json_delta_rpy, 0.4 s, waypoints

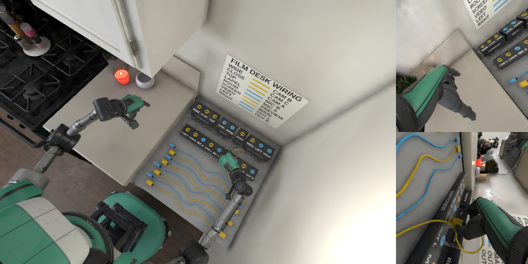R 688 -297 64, 74 6 -67, -2 100 8, 6, tips 16 32 124, 15 61 126, 6 45 63, -10 43 56, -22 42 51. L 567 126 226, 0 0 -100, -100 0 0, 72, tips 15 12 123, 15 -106 124, 6 -43 75, -10 -40 66, -21 -39 60. Base. Camera 351 -238 1028, 34 13 -93, 55 -83 8

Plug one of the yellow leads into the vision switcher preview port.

{"right": {"position": {"x": -0.5, "y": -2.3, "z": -0.6}, "rotation": {"roll": -1.1, "pitch": 0.2, "yaw": 0.0}, "grip": 0.00, "thumb": {"thumb_x": 0.6, "thumb_y": 16.0, "thumb_z": -5.0}, "index": {"index_x": 3.2, "index_y": -15.3, "index_z": -5.0}, "middle": {"middle_x": -0.1, "middle_y": 0.0, "middle_z": 0.0}, "ring": {"ring_x": -0.1, "ring_y": 0.2, "ring_z": -0.1}, "little": {"little_x": 0.4, "little_y": 0.0, "little_z": -0.1}}, "left": {"position": {"x": -0.3, "y": 0.2, "z": 0.3}, "thumb": {"thumb_x": 0.0, "thumb_y": -0.3, "thumb_z": 0.1}, "index": {"index_x": 0.1, "index_y": -0.1, "index_z": 0.3}, "middle": {"middle_x": -0.1, "middle_y": 0.2, "middle_z": 0.1}, "ring": {"ring_x": 0.0, "ring_y": 0.0, "ring_z": -0.2}, "little": {"little_x": 0.2, "little_y": -0.1, "little_z": 0.0}}}
